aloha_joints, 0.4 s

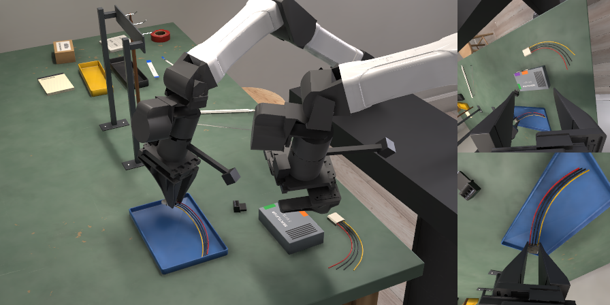R joints 12 54 59 55 105 76, 573 -196 45, 24 -22 -95, 89 43 13, 20. L joints 30 40 67 66 67 16, 389 18 139, -11 -39 -91, 24 88 -41, 75. Camera 977 810 840, -39 -75 -54, -88 47 -2
[0.526, 0.700, 1.168, 1.157, 1.165, 0.282, 1.00, 0.207, 0.951, 1.025, 0.964, 1.837, 1.318, 0.27]

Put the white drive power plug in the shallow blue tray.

[0.526, 0.700, 1.168, 1.157, 1.165, 0.282, 1.00, 0.204, 0.964, 1.018, 0.956, 1.839, 1.321, 0.14]
